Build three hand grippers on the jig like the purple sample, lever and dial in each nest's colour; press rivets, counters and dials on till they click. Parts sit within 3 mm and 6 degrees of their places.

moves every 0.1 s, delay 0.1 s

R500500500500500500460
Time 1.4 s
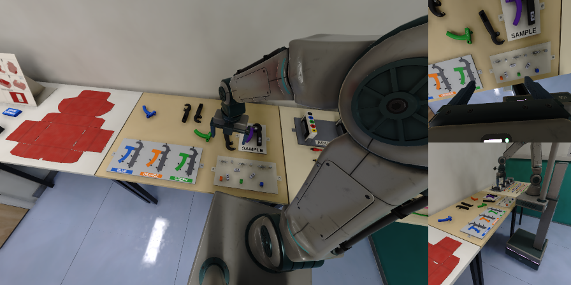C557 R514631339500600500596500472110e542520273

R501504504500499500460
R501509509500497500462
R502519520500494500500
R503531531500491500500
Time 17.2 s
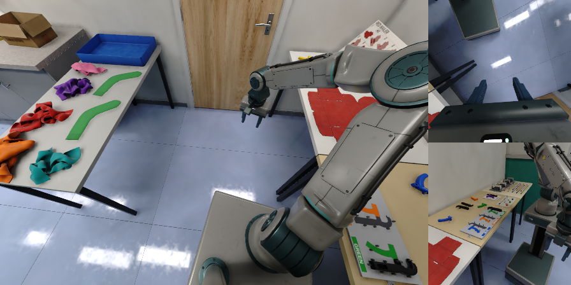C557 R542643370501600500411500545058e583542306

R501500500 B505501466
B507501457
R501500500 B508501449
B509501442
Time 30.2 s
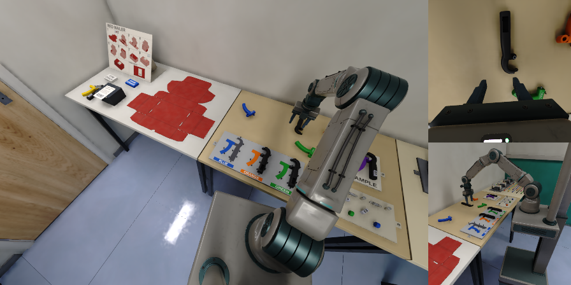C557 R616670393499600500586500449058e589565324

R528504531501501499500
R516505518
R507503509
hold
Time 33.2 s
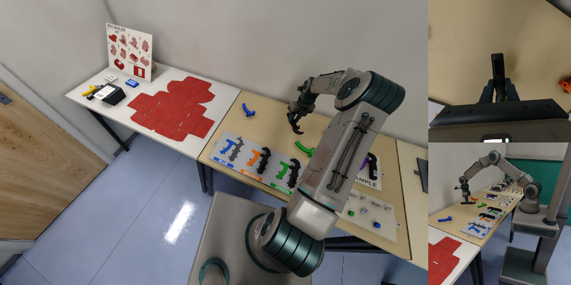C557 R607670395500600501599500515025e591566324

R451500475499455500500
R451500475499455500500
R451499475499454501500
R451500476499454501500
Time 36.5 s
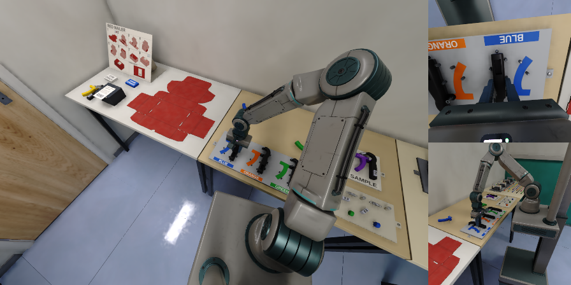C557 R529680357500600500411500546025e574554323

hold
hold
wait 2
R500491500
R503482501500502500525
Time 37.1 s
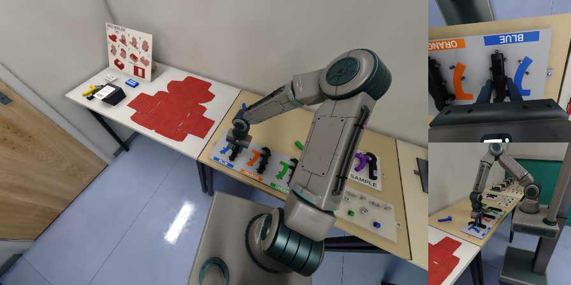C557 R529680357500600500411500546033e574554323

R519475505501512500500
R537475509501524499500
R554484513501535499500
R562494516501542500500
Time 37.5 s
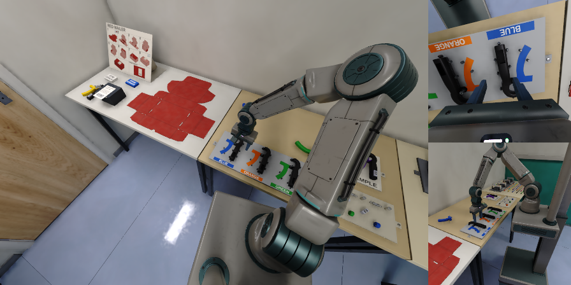C557 R537671359501600501420500561058e577548316

R567500518502545500500
R568500517502545500500
R567500516502544500500
R567500517502544500500
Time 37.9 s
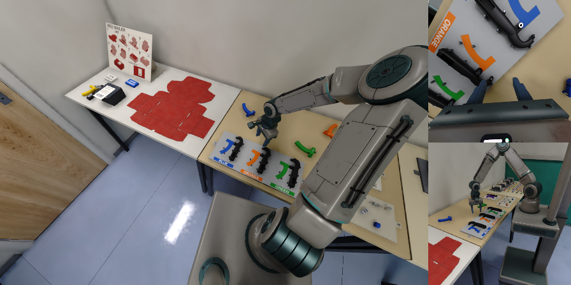C557 R564670366501600503472498596058e585546309

R568500517502545500500
R568500517503545500500e519511498
R567500517503544500500
R567500517503544501500
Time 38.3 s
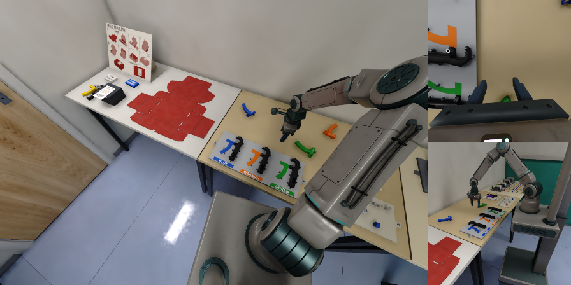C557 R593670373502600504537495593058e593550308

R567500517503544501500
R567500517503544501500
R567500517503544501500
R567500517503544501500
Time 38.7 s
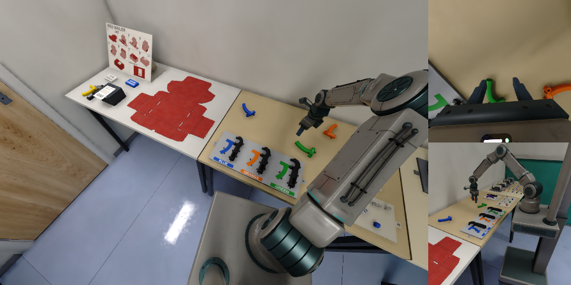C557 R621670380503600506586494551058e600558310

R567499517503544501500
R566500518504543502500
R562501517504541502500
R557502516503537501500
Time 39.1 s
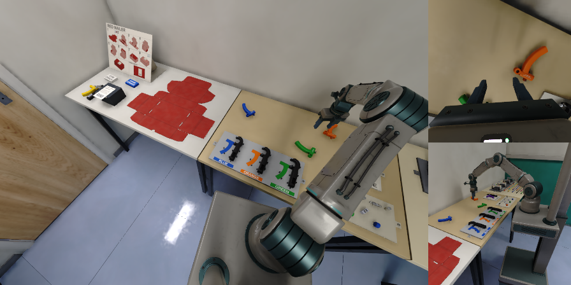C557 R653670388504600508598498481058e608577317

R540505512503527500500
R522509508502515500500
R509507503501506500500
hold
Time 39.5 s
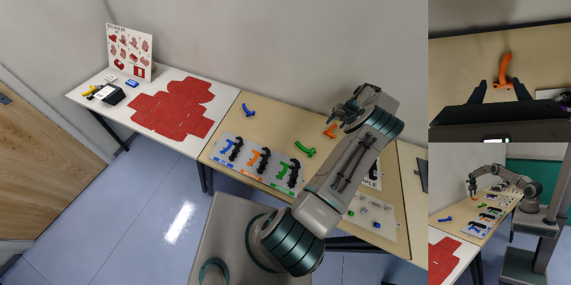C557 R667672391505599509587500450058e611590320

hold
hold
hold
R501511498498501501478
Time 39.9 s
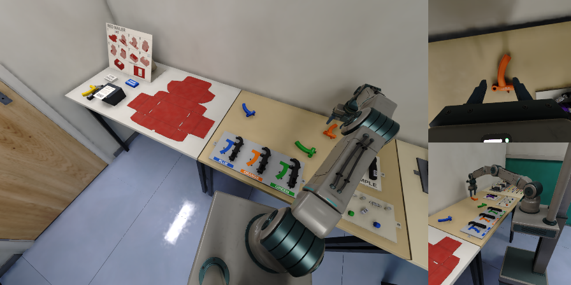C557 R668673391505599509586500449058e611592321

R501521497496502502500
R501527498497502502500
R500525499498501501500
R500517499
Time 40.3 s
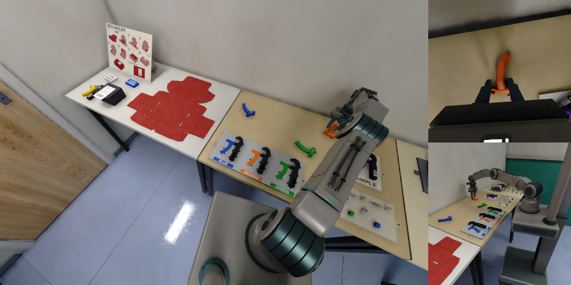C557 R668680390503600505585500447036e611600322

R500510500
R500503500
R499501500
hold
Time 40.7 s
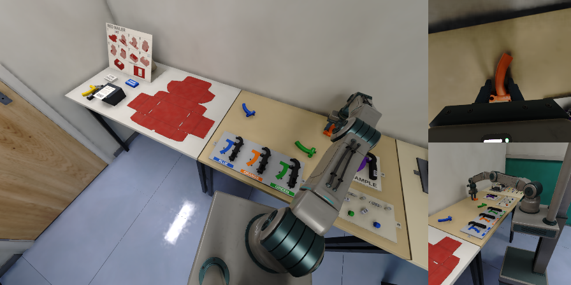C557 R668685390503600504585500447036e611604323

R500500500500500500464
hold
hold
hold
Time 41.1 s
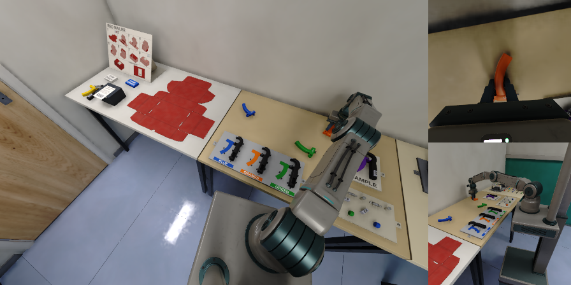C557 R668685390503600504585500447021e611604323

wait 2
R500491500
R498480499500499500500
R490467495500492500500
R478461490499482500500
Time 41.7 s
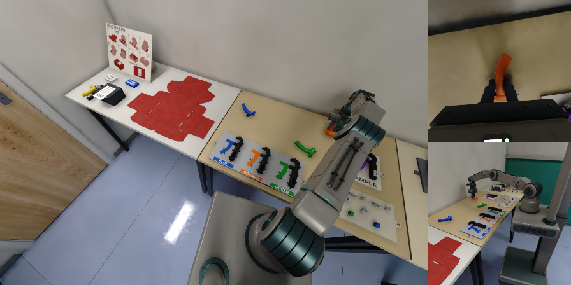C557 R667680390503600504586500448021e611601322

R462469484498470500500
R450485479497460500500e491440478
R444496477497455500500
R443500477497454500500
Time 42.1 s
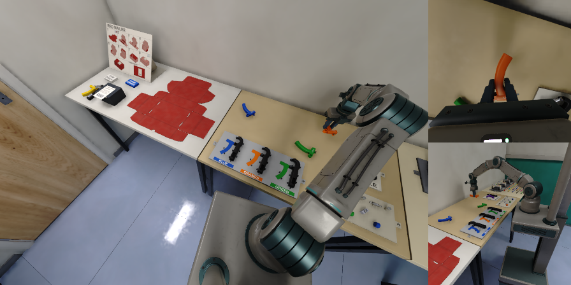C557 R650670384502600503600498494021e608575316

R442501477497455501500
R441501477497455501500
R442500477498454501500
R442500477498454502500
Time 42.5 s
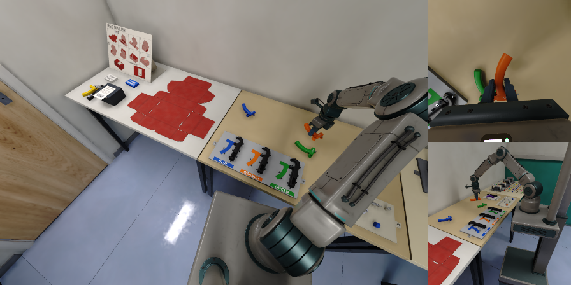C557 R626670374501600502582498557021e603560308

R443500478498454502500
R443500478498455502500
R443500478498455502500
R443500478498454502500e493489493
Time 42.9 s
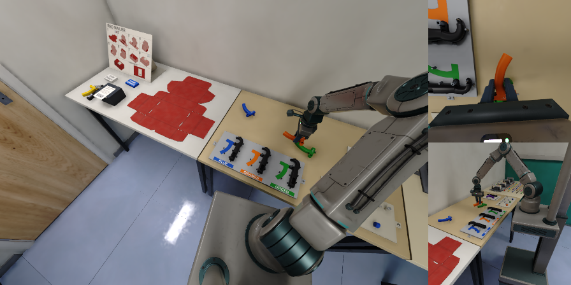C557 R602670365500600500528500596021e599551303

R443500478499454502500e493491494
R443500478499455502500e492493497
R442499478499455503500
R443500478499455503500
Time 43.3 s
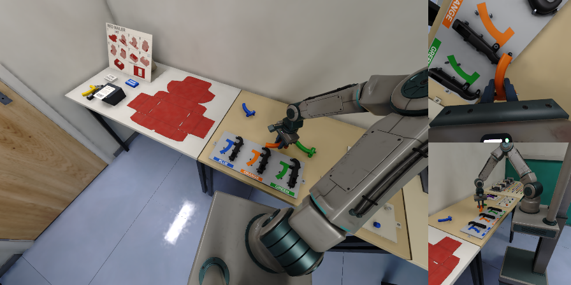C557 R578670356499600498462502593021e595546301

R446503479499457503500
R451506481499461503500
R467512487500474502500
R485515494500488501500
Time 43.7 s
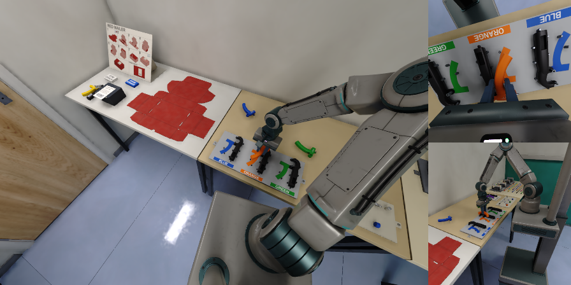C557 R556671348498600496416501555021e591546304

R496511498
R500504500
R501500500500500500500
hold
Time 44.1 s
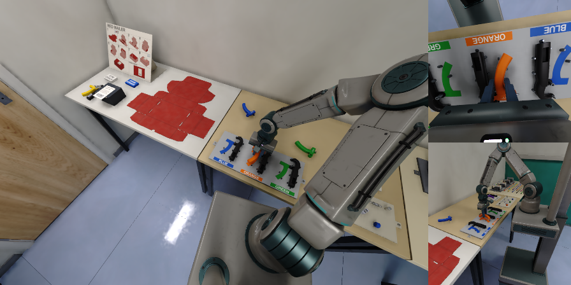C557 R554675347498600496414500550021e590548307

hold
R500505501501501501500
R500511501502502501500
R501513500
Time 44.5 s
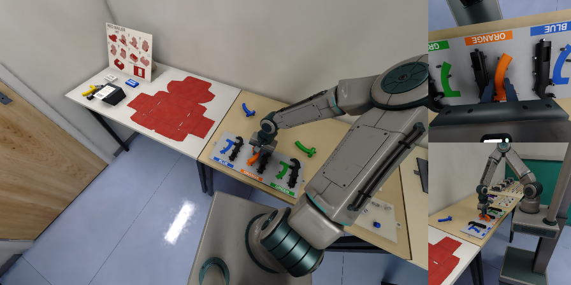C557 R554677347497600496414499551021e591548308

R501511500500501500500
R500509500
R500508500
R500505500
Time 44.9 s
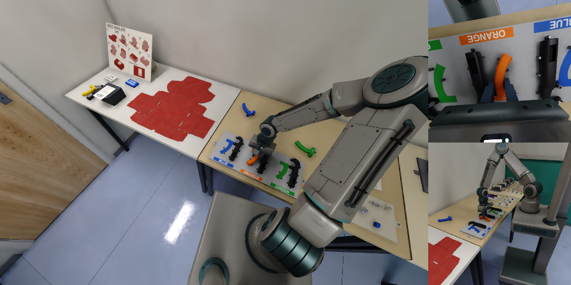C557 R554681347496600497415499552021e590551311

hold
hold
R500500500500500500510
R500500500500500500507
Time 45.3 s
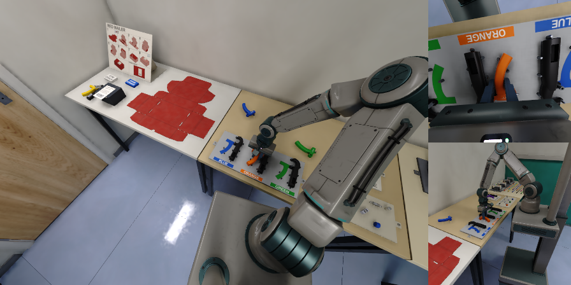C557 R554682347496600497415499552023e590552312

hold
hold
R500500500
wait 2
R500490500
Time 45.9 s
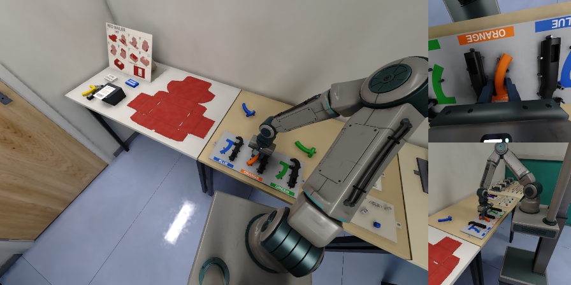C557 R554682347496600497415499552028e590552312

R500480503500502500530
R500471517500512499500
R499470536500524499500
R498480554500536498500
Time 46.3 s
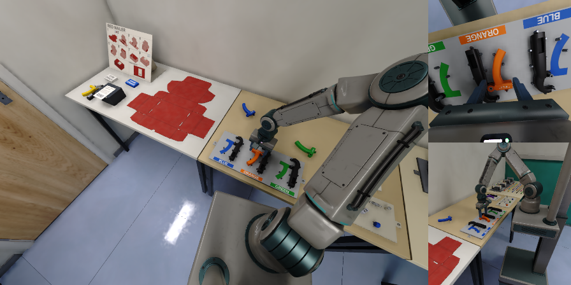C557 R554673352497600497421499562058e590548308

R498493563500544498500
R498500568500547498500
R498501569500547497500
R498500569500547497500e478528535
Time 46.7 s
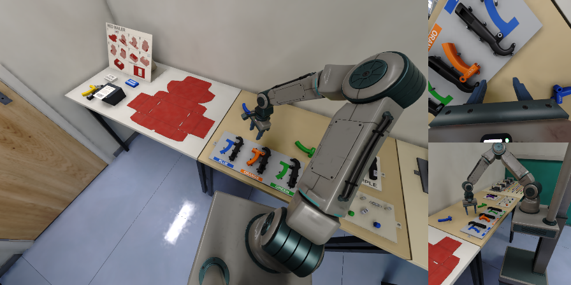C557 R553669378497600498473501596058e583552317

R498500569501547498500
R499501569501547498500
R498501568501547498500
R497502563502543498500
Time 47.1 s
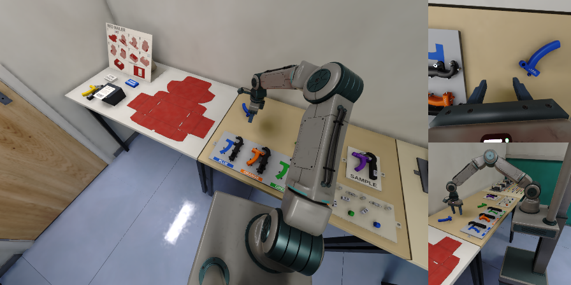C557 R552669407499600498541502591058e573565332

R498502557502539498500
R499507542502529499500
R499513525501517499500
R501512511501507499500
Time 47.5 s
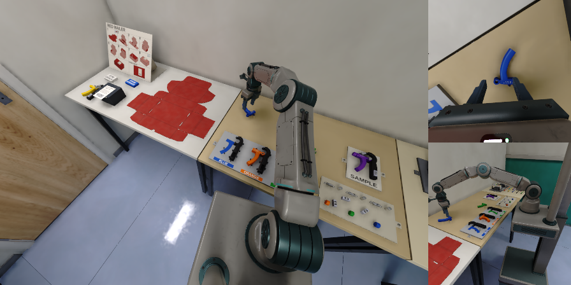C557 R552672427499600500580501560058e561584343

hold
hold
hold
hold
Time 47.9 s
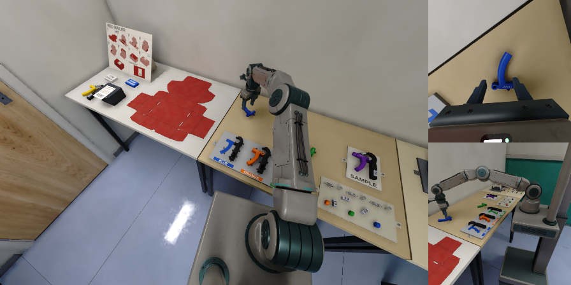C557 R552674429500600500582500557058e559590345

hold
R502509501500501500478
R503519501500502500500
R503525501
R501523501500501500500
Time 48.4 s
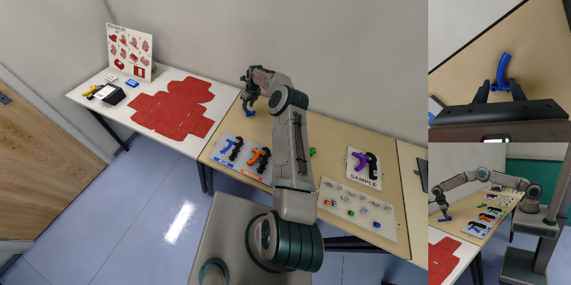C557 R552678429500600500583500556036e559592346

R500516500
R500509500
R501503500
hold
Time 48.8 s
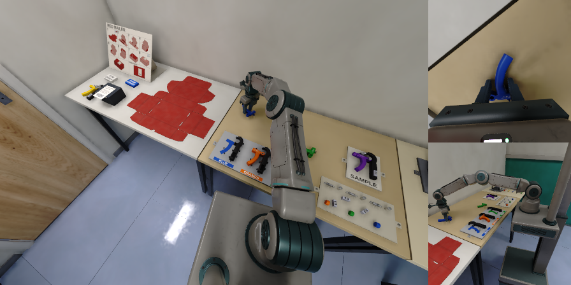C557 R553685430500600500583500555036e559597347

hold
R500500500500500500464
hold
hold
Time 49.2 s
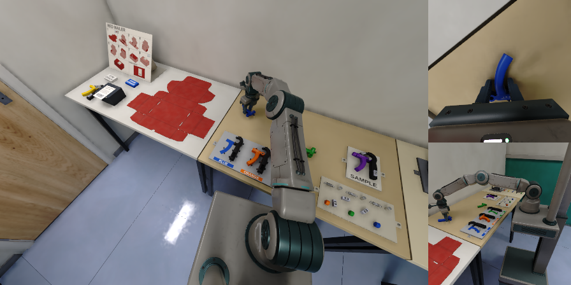C557 R553685430500600500583500555022e559597347

hold
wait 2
R500490499
R499478497500498500500
R494465487500489500500
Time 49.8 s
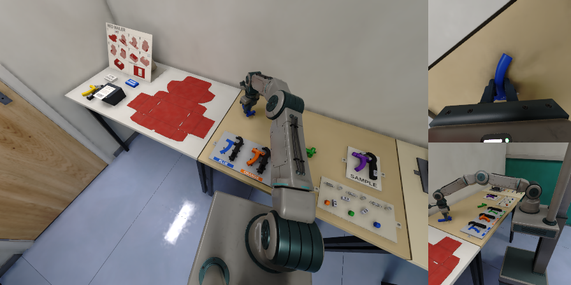C557 R553684429500600500583500556021e559596347

R488461474499477500500
R482471460499465500500e515445478
R477488450499457501500
R474498445499452501500
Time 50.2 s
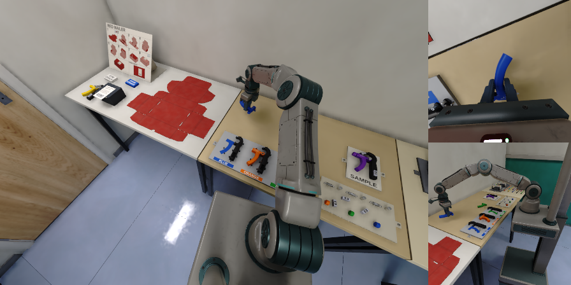C557 R548670420500600500562499578021e563577341

R473500444499451501500
R472500443499451500500
R473500444499452500500
R473500444498451500500
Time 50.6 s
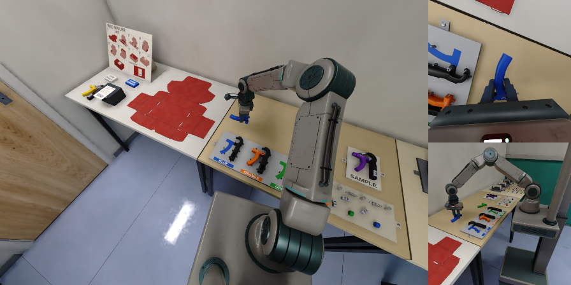C557 R537670397500600501496499600021e567562331

R473500445498452501500
R474502447499453501500e506488488
R476504451499457501500
R483510466499470500500
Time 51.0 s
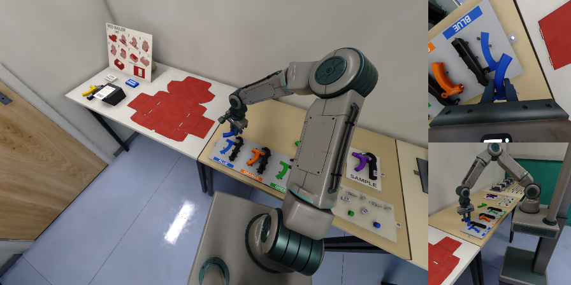C557 R525670374500600500432500574021e569554325

R491514482500484500500
R497511494
hold
hold
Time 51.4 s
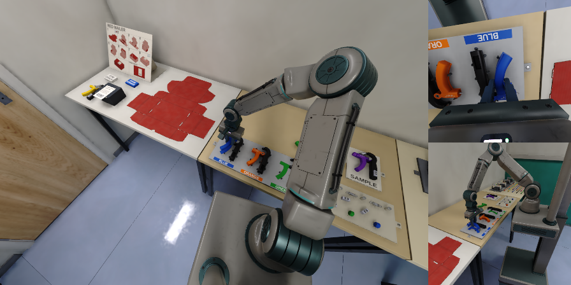C557 R520675364500600500414500550021e568554325

hold
hold
R501500500
hold
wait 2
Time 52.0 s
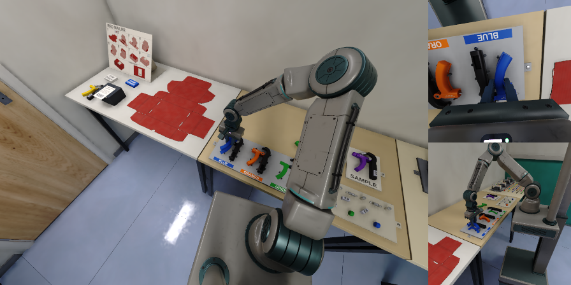C557 R520675364500600500414500551021e568554325

R500506500501501501500
R500512499502503501500
R500514499
R500511500
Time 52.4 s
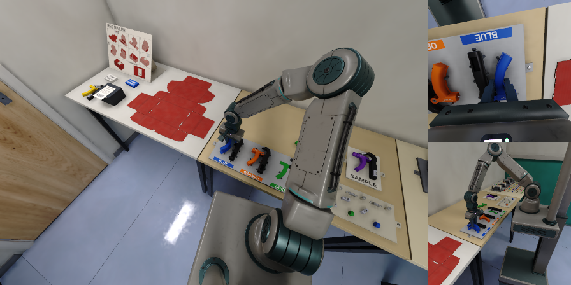C557 R520678364499600502415498553021e568555326

R501510500
R500508500
R500505500
hold
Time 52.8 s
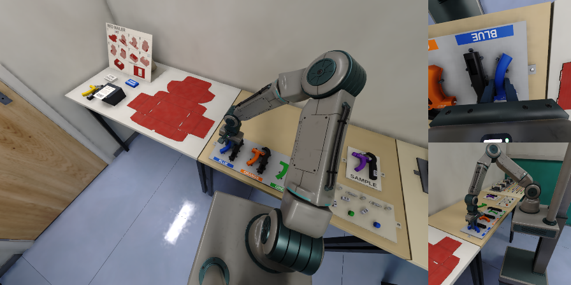C557 R520682364499600502415498553021e566557328

hold
hold
R500500500500500500510
R500500500500500500507
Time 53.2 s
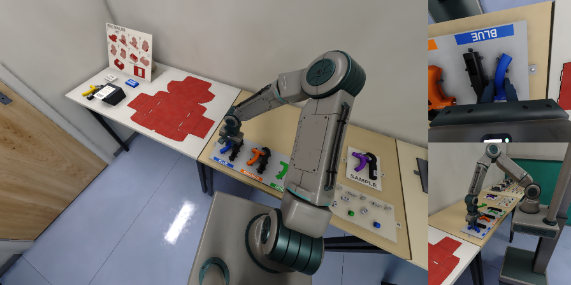C557 R520682364499600502415498553022e566557328

hold
hold
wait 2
R500490499
R501480500500502500530
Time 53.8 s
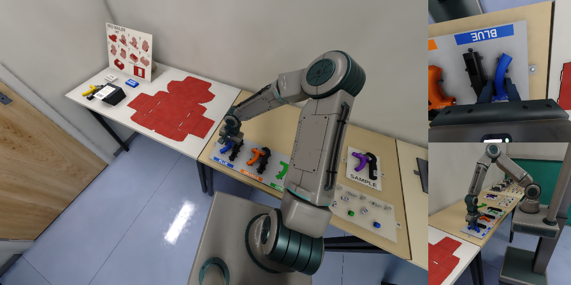C557 R520681364499600502415498553028e567556327

R510471500500513500500
R519469499500526501500
R528479498500537501500
R533492498499544501500
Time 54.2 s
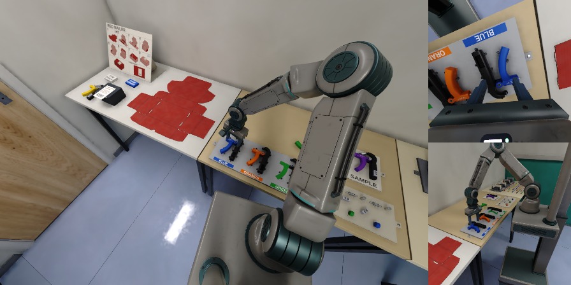C557 R526670364499600502431497573058e569549321

R535499499499547501500
R535500499499547500500
R535499497499547500500
R535500498500547500500
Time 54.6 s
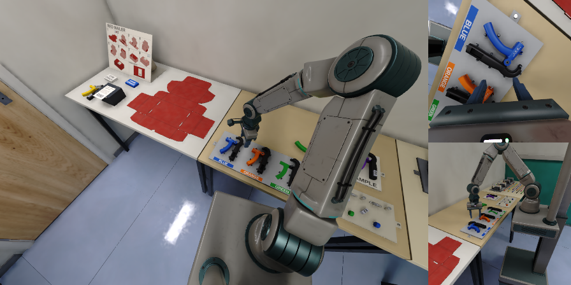C557 R540670363499600501492498600058e570544315

R536500499500547500500
R535499498499547500500
R535499498500548500500e504496493
R535499498500548500500
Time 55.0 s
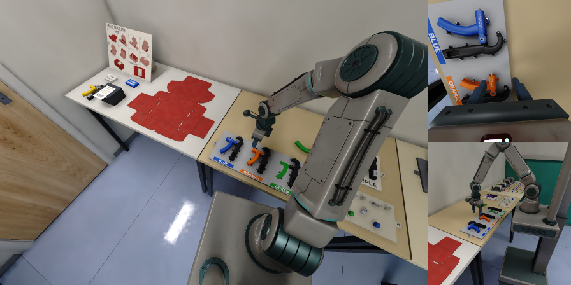C557 R555669362499600501558500581058e570541311

R536500498500547500500
R535500499500547500500
R535500498500547500500
R535499498500547500500
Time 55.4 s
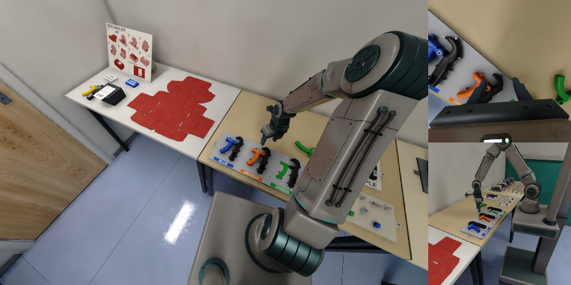C557 R570670362499600501597500525058e572540309

R535499498500547500500
R535500498500547500500
R535500498499547500500
R535500498500547500500
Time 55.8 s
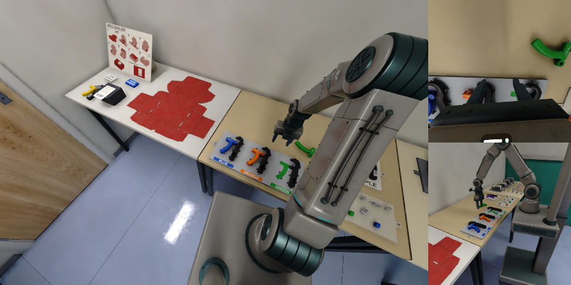C557 R585670361500600501590501457058e572540309

R535500498500547500500
R535500498500547500500
R535500498500547500500
R535499498500547500500
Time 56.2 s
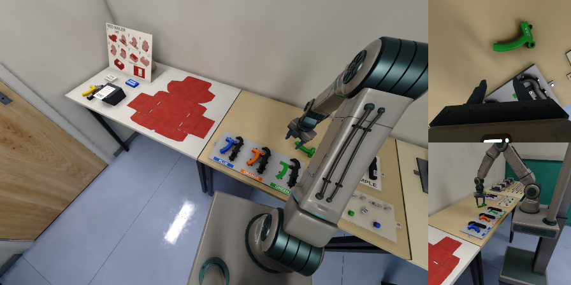C557 R600670360499600501542501409058e573542311

R535499498500547499500
R535500498500546499500
R534501498500545499500
R531502498500541500500
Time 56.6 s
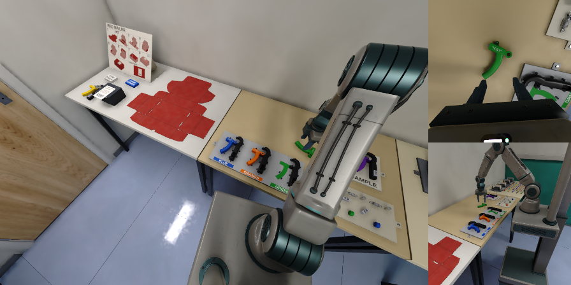C557 R614670359500600500475500403058e574545314

R522506499501529500500
R512510499500517499500
R505508499500507499500
hold
